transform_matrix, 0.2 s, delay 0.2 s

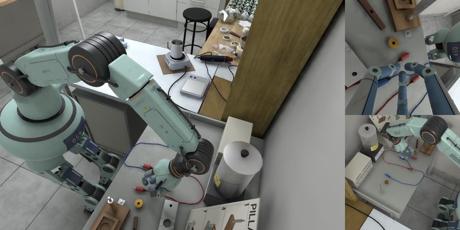R 440 -160 50, -54 -8 -84, -53 80 27, 11, tips 0 -14 146, 12 7 147, -12 7 147. Base. Camera 563 -449 745, -14 66 -74, 97 24 4
matrix: -0.648 -0.533 -0.544 0.440 -0.593 0.801 -0.078 -0.160 0.477 0.272 -0.836 0.050; gripper: 0.011; thumb: 0.000 -0.014 0.146; index: 0.012 0.007 0.147; middle: -0.012 0.007 0.147
base: 0.000 0.000 0.000

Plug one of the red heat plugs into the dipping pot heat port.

matrix: -0.598 -0.505 -0.622 0.431 -0.573 0.813 -0.109 -0.167 0.560 0.291 -0.776 0.040; gripper: 0.016; thumb: 0.000 -0.017 0.147; index: 0.014 0.008 0.147; middle: -0.014 0.008 0.147
